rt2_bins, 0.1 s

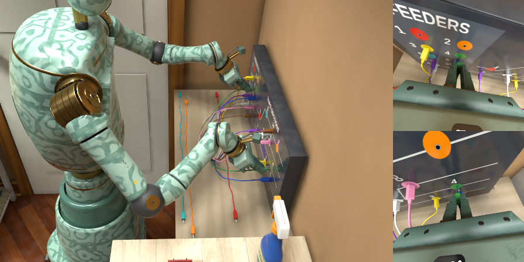R 602 -215 126, 71 -5 -70, -8 -100 -1, 11. L 626 146 195, 71 -3 -71, -5 -100 -1, 11. Base. Camera 257 -1037 1026, 11 74 -66, 99 -12 4

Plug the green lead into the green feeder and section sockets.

0 130 128 128 128 128 128 255 130 127 128 128 128 128 255 128 128 128
